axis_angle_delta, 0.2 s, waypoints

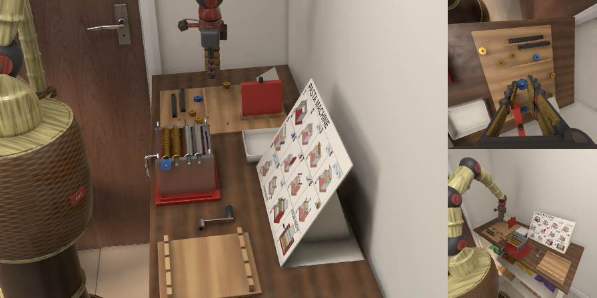R 362 528 174, -15 26 -95, -34 89 30, 23. Base. Camera 1178 -1131 1026, -37 77 -52, 91 40 -5

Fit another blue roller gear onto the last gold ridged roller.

position: 1.1 -5.0 2.0; rotation: 0.83 0.55 -0.06 9.0; gripper: 1.3
base: 0.0 0.1 0.0
